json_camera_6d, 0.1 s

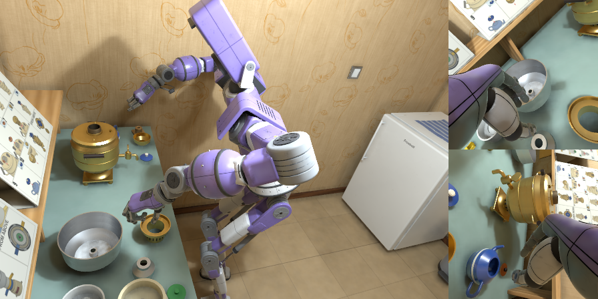R -429 -196 1432, -75 46 47, -20 53 -82, 14, tips 15 26 124, 15 67 125, 6 44 75, -10 41 66. L -236 206 912, -13 78 61, 99 12 6, 37, tips 15 -21 124, 24 -73 125, 6 -73 125, -10 -40 66. Base. Camera 909, 16 -81 -56
{"right": {"position": [-0.429, -0.196, 1.432], "rotation": [0.632, 0.711, 0.308, -0.196, 0.531, -0.824], "gripper": 0.014, "thumb": [0.015, 0.026, 0.124], "index": [0.015, 0.067, 0.125], "middle": [0.006, 0.044, 0.075], "ring": [-0.010, 0.041, 0.066]}, "left": {"position": [-0.236, 0.206, 0.912], "rotation": [0.028, -0.609, 0.793, 0.991, 0.121, 0.058], "gripper": 0.037, "thumb": [0.015, -0.021, 0.124], "index": [0.024, -0.073, 0.125], "middle": [0.006, -0.073, 0.125], "ring": [-0.010, -0.040, 0.066]}, "base": [0.000, 0.000, 0.000]}

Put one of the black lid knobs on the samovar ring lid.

{"right": {"position": [-0.429, -0.196, 1.432], "rotation": [0.632, 0.711, 0.308, -0.196, 0.532, -0.824], "gripper": 0.014, "thumb": [0.015, 0.026, 0.124], "index": [0.015, 0.068, 0.125], "middle": [0.006, 0.044, 0.074], "ring": [-0.010, 0.041, 0.066]}, "left": {"position": [-0.198, 0.245, 0.895], "rotation": [-0.034, -0.610, 0.792, 0.991, 0.083, 0.107], "gripper": 0.037, "thumb": [0.015, -0.021, 0.124], "index": [0.024, -0.073, 0.125], "middle": [0.006, -0.073, 0.125], "ring": [-0.010, -0.040, 0.066]}, "base": [0.000, 0.000, 0.000]}
